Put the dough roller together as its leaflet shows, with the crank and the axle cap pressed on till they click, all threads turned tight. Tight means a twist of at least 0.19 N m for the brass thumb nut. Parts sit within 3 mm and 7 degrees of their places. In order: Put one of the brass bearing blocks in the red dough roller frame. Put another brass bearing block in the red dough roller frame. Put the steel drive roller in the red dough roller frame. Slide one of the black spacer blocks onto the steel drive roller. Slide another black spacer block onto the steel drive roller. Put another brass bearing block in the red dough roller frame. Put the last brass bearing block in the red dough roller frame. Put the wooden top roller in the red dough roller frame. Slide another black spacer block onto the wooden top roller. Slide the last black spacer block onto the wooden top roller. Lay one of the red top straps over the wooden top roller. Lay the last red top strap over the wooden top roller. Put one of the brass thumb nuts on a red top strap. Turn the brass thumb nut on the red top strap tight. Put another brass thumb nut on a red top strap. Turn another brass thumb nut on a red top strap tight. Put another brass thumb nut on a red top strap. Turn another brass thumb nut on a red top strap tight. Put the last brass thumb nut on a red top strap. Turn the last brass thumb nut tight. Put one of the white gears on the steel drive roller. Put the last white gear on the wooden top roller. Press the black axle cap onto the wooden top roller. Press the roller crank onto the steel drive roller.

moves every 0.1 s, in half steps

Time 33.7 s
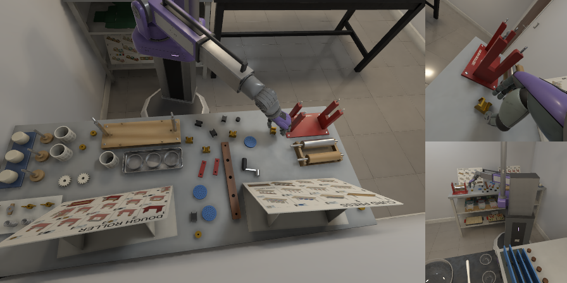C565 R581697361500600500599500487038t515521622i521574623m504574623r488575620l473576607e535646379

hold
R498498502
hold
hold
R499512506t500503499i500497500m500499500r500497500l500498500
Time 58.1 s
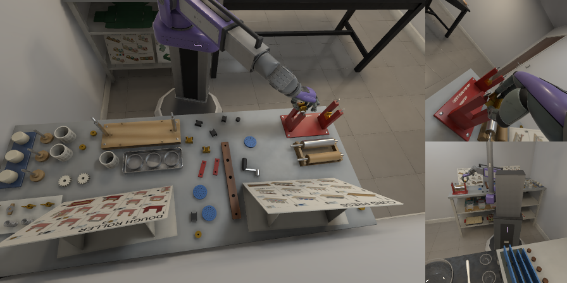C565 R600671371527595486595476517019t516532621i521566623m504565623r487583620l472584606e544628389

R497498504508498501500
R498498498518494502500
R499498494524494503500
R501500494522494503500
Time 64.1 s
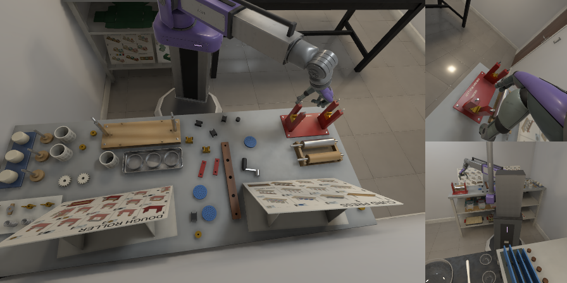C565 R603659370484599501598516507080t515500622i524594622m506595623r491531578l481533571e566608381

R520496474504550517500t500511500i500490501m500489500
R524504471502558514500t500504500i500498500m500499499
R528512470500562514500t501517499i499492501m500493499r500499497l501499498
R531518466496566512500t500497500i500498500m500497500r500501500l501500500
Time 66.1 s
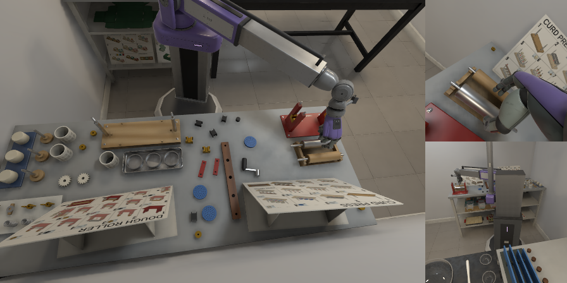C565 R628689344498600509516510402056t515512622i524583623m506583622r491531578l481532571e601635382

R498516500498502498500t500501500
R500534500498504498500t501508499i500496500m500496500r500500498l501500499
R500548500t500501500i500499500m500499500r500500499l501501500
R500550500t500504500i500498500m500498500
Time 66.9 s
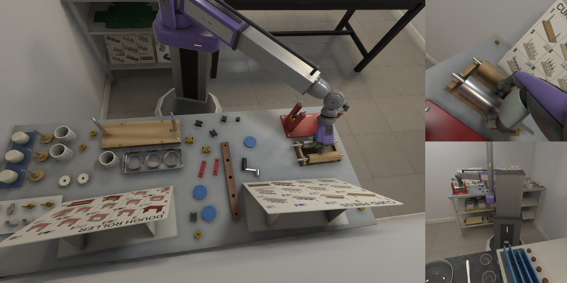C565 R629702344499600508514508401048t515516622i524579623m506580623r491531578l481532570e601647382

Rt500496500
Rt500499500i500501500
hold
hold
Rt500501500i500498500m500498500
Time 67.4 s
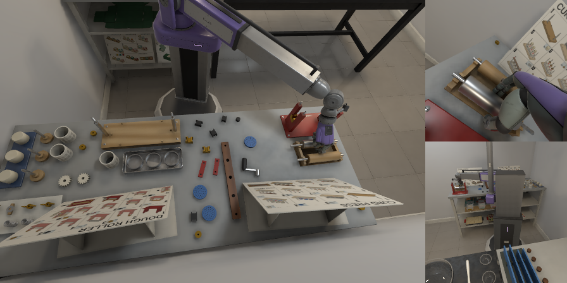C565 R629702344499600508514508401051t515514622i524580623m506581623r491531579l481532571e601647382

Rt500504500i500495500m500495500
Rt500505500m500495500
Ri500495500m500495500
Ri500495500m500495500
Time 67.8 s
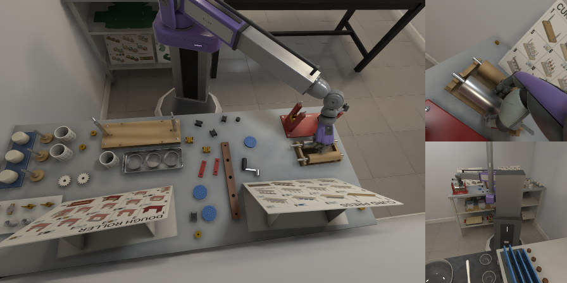C565 R629702344499600508514508401042t515519622i524575623m506575623r491531579l481532571e601647382

Ri500494500m500495500
Rt500502500i500494500m500495500
Rt500504500i500499500m500499500
R498498502t501514497i499493499m500493498r500500498l501500499
Rt503528491i498485497m500486495r500499496l502499496
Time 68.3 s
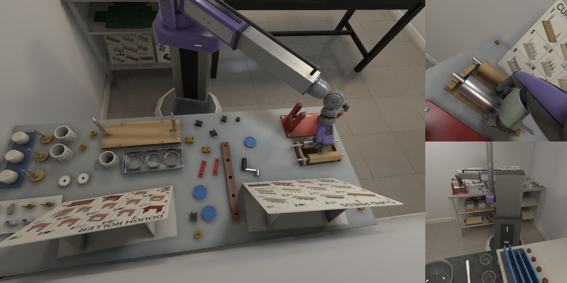C565 R629702344499600508514508401036t515520622i524571623m506571623r491531578l482532570e601647382

Rt504537484i497478494m499480491r500499496
Rt504536485r500499496l502499496
Rt504537484i498477493m499478491r500499496l502499496
Ri498478494m500479492r500499496l501499496
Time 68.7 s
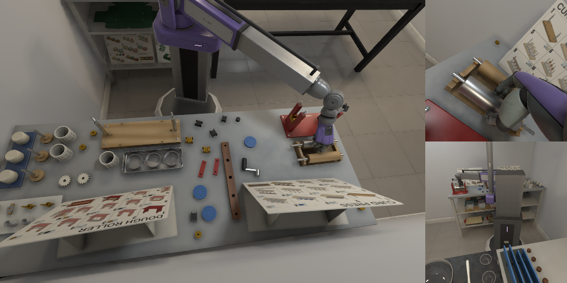C565 R629702344499600508514508401033t515522622i524569623m506570622r492530573l484530564e601647382

Rt504538483r500499496l501499496
Rr500499496l501500497
Rr500499496l501500497
Rr500499496
hold
R500496502r500500496l500501499
hold
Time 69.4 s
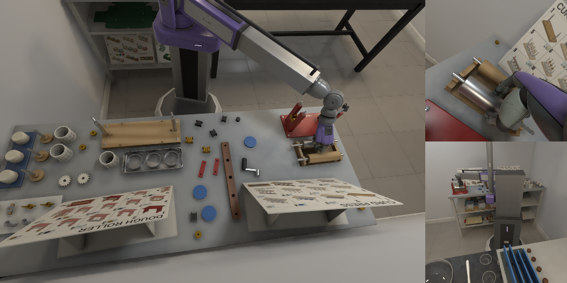C565 R629702344499600508514508401033t515522622i523570623m507570623r492528567l484530558e601647382

hold
hold
R498478502r500500497l500501500
R498458502
R498442502
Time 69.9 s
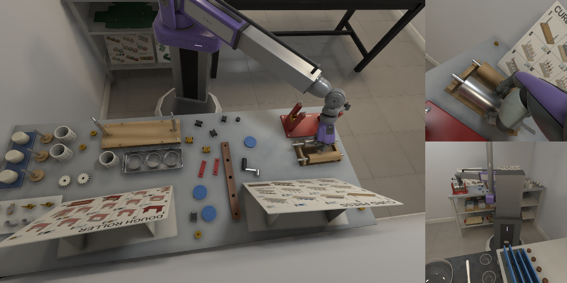C565 R629700344499600508514508401033t515522622i523570623m507570623r492528565l483531557e601644382

R498436502
R497428504
R497424508
R497414524502500498500
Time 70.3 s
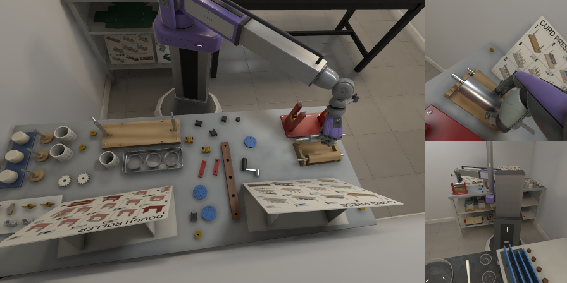C565 R629686345499600508514508401033t515522622i523570623m507570623r492528564l483531557e601632383

R492410541505502497500
R490408561507502495500
R486416575507502493500
R482428584509502493500
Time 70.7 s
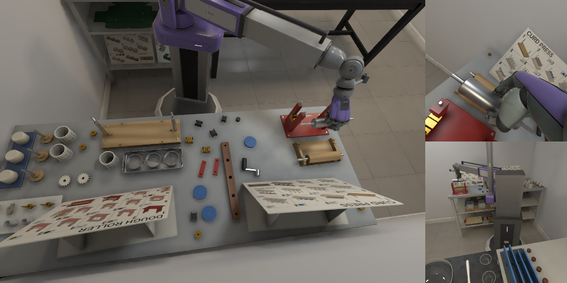C565 R627668356503599512513511401033t515522622i523570623m507570623r492528564l483531557e597617392

R480442584509504495500
R482476574509502495500
R486512557506502497500t505538483i498478494r500501498
R489532533504500499500
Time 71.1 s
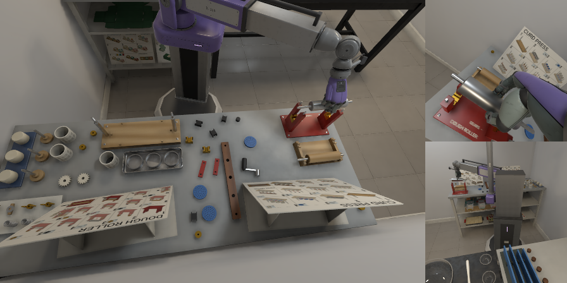C565 R624664371507598517512516402033t515522622i524570623m508570623r492528564l483532557e592612403

R494530513
R497518504
hold
hold
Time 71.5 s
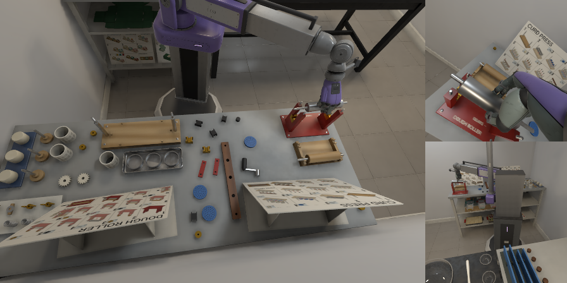C565 R624669373507598517512517402033t515522622i524570623m508570623r493529564l483532556e592617405

hold
R494518501502502500500
R492540499504504501500t506538483m497478491
R494554499502504500500
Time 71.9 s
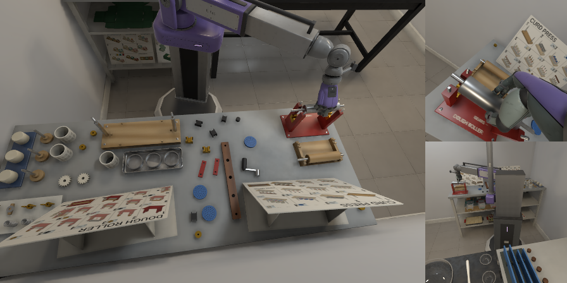C565 R623675373507598519510518402033t516522622i524570623m506570623r493529564l483532556e592620404

R496550499
R498540502m500480492
R496528501
R494512501
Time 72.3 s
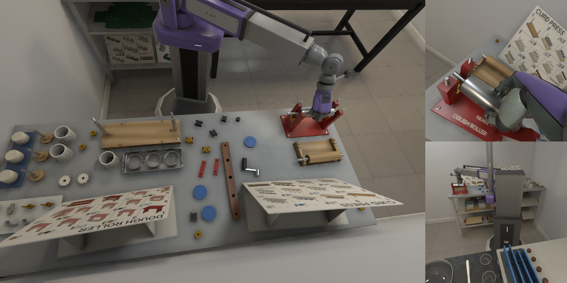C565 R623683373507598519510518402033t517522622i524570623m505569623r493529564l483532556e592628404

R492504501500500502500
R494502499499500506500
R498506500499500510500
R502510502498500512500
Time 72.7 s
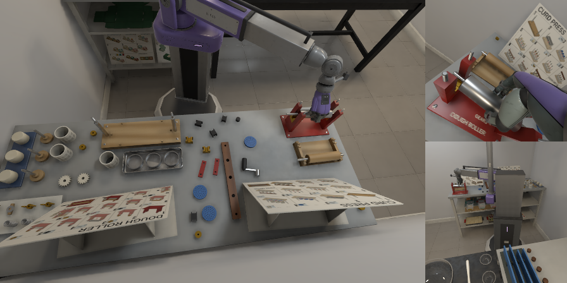C565 R622685373502598518509518402033t517521622i524570623m505569623r493529564l483532556e593630404

R502512502499500510500
R502514502
R500514500t503538483
R498512500
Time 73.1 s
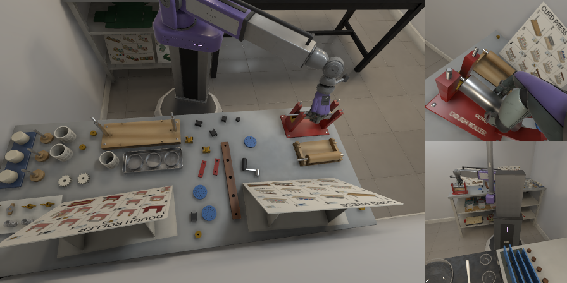C565 R623688373499598517509517402033t516521622i524569623m505569623r493529564l483532556e596632404

R498514500
hold
hold
R498512502
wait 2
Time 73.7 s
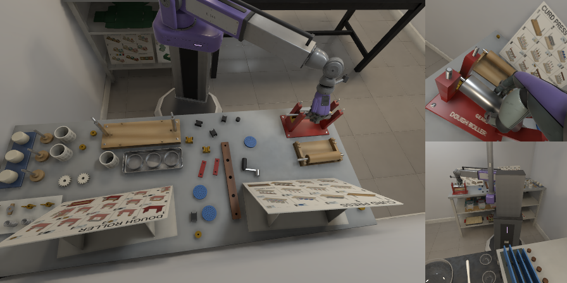C565 R623688373499598517508517402033t516521622i524568623m505568622r493529564l483532556e596633404

R498500502t502539484i498480495m500482493
R498490502
R498486500500494500500
R496482499500488498500
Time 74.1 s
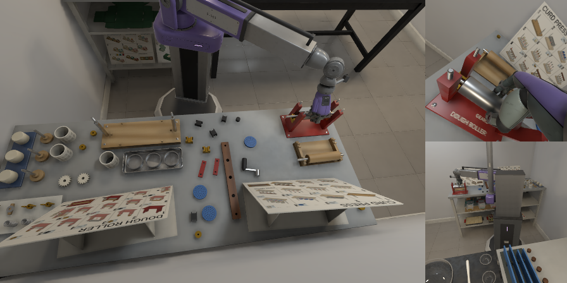C565 R623687373498598518510518402033t514521622i525569623m506569623r493529564l483532556e596632404

R496486499500490498500
hold
hold
Rt505539483i496480494m499480491
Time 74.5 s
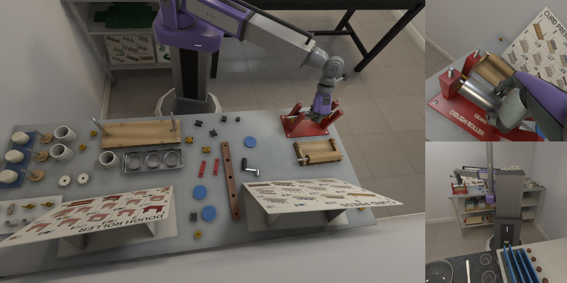C565 R623686373498598518514518403033t514521622i525569623m506570623r493529564l483532556e594631404

hold
R498496502500502502500
R500494502499510504500
R500494502499512504500
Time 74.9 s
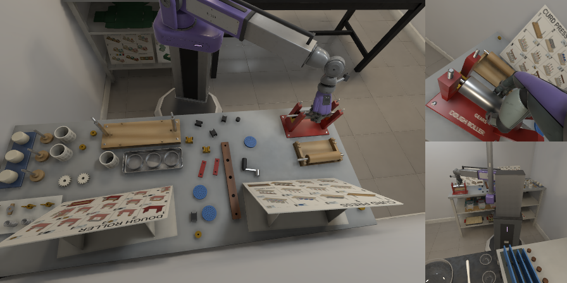C565 R623686373497598518510518402033t514521622i524569623m505569623r493529564l483532556e596631404

hold
R498494500500502500500
hold
hold
R498498500500498498500
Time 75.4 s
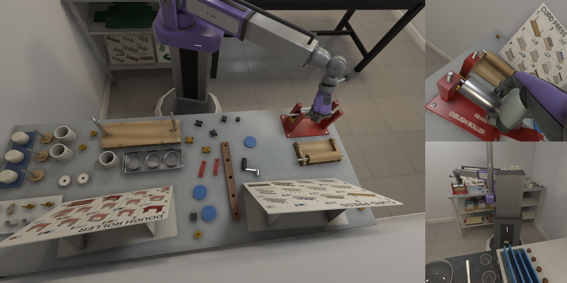C565 R623686373497598518508518402033t514521622i524569623m505569623r493529564l483532556e597631404

R498500498500496498500
R498502500
R498502500
R498502502
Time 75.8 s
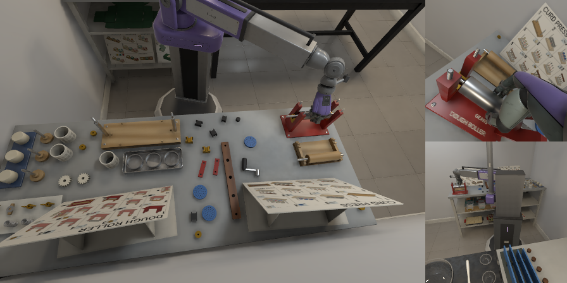C565 R623688373497598518510518402033t514521622i524569623m505569623r493529564l483532556e596632404

R498502502
hold
Rt506539483i498479494m500481492
hold
hold
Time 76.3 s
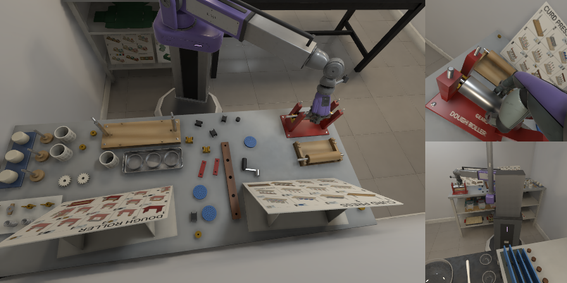C565 R623688373497598518510518402033t515521622i525569623m506569623r493529564l483532556e596633404

R498500500
R498502500500498498500
R498504500
R498502500
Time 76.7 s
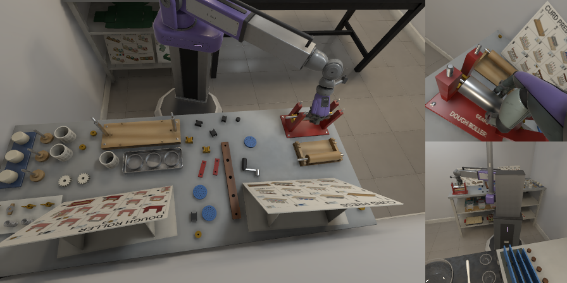C565 R623690373498598518511518402033t515521622i525569623m506569623r493529564l483532556e596634404

hold
R498496502
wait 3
R500498502t502521494i498489498m500490497r500500499
Rt501500500i500501500m500501500r500500499l500500499
Rt500499500r499500500l499500500
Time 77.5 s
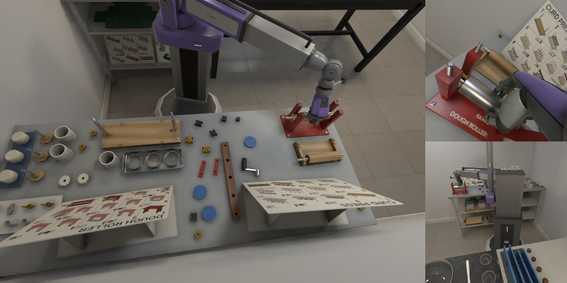C565 R623690373498598518511518402035t515520622i525570623m506570623r493529563l483532556e596635404

Rr499500500l500500501
R498496500t500500499i500500499m500500499r500500501l501500500
Ri500501500m500501500l501500501
R498494500t500496500i500505500m500504500r500500501l501500502
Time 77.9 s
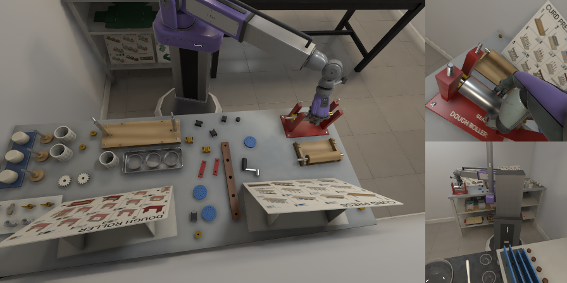C565 R623690373498598518511518402038t515518621i525572623m506572623r492529564l483531556e596634404

R498494500t500495500i499509500m500508500r499501507l500499505
R498486498t500493501i499510500m500510500r499501506l500499507
R498478498t500496500i499506500m500506500l500500506
R499464496t500499500r500501503l500500506
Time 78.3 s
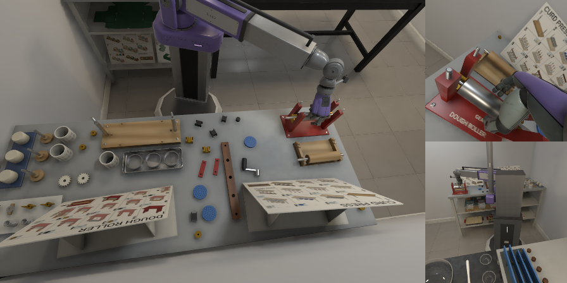C565 R623688372498598518511518402055t515512622i524582623m506581623r492530571l482530563e596632404

R499454492r500501503
R499452492r500501503l500500504
R499460494r500501503
R499476496r500501503l500501502
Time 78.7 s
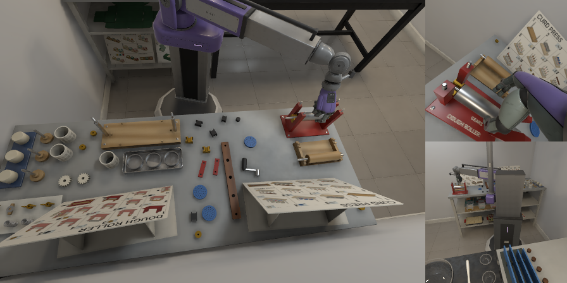C565 R623679371498598518511518402054t515513622i524582623m506582623r492531576l482530567e596625402

R498490500l500501502
Rl500502503
hold
R498498500
hold
hold
R498498500
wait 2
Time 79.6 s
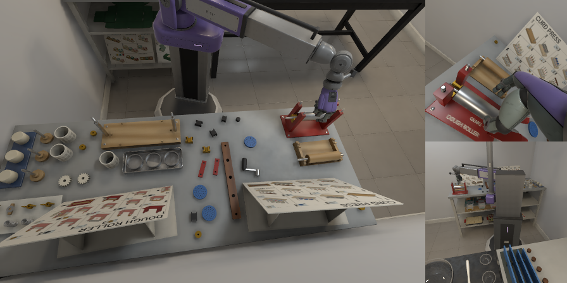C565 R623678370498598518511518402054t515513622i524582623m506582623r492532578l482532570e596624402

hold
Ri500501500m500501500
Rt500495501i499507499m500504500r499501503l500500501
Rt500487501i499514498m499512501r498508523l499504513
Rt500481501i498518497m499518501r495533541l494523531
Rt500483500i498514497m498518500r496566535l491548531
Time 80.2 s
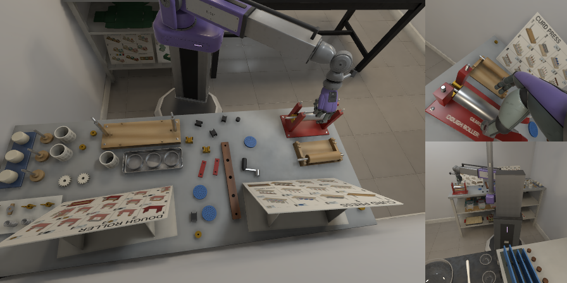C565 R623678370498598518511518402080t515500623i523596621m505594624r489542604l480538587e596624402

R498498500t500490499l490558514
Rm499505499r501535501l495541499
Rr501512498l500521494
Rr501508498l501510496
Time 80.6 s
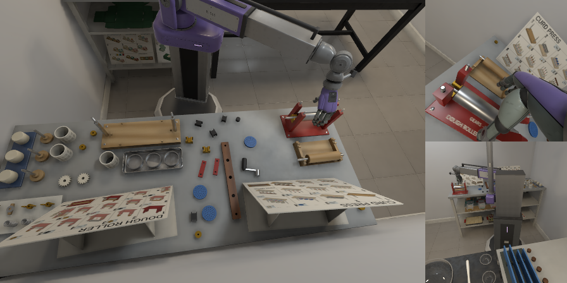C565 R623678370498598518511518402093t515490622i521603619m504605623r487600621l471596601e596624402

R498488500t500503500i500497501m500497500r500500499l501501500
R498468500t500507500i500494502m500493500r500495499l500496502
R490444497500504500500t500510500i500491503m500491500r500490499l500492504
R478426495502510500500t500510500i500490503m500490500r500490499l500492503
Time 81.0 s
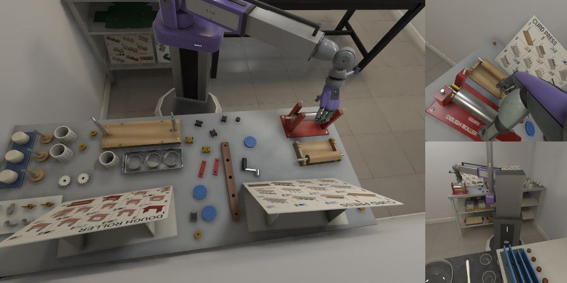C565 R623672370498598518510518402086t515497622i521597621m504598623r488597620l472595602e596619402

R451428491506524501500t500510500i500490502m500489500r500490500l500493503
R417442487508544501500t500511500i500490501m500489500r500490500l501492503
R387472485510560501500t500510500i500490501m500489500r500489500
R373506487510566501500t500507500i500489500m500489500r500489500l500493502
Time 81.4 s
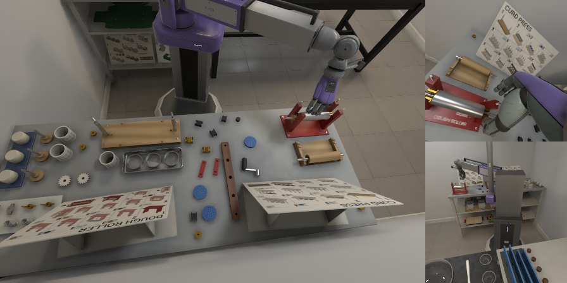C565 R611661368503598522488522403062t515508622i521585623m504586623r488585619l472586605e586608398

R368532490507570505500t500506500i500490500r500495500l500496501
R364546494505572507500t500506500m500495500r500495500l500495501
R365550500503570508500t500507500i500499500m500496500l500495501
R364548506503570510500t500498500i500498500m500498500
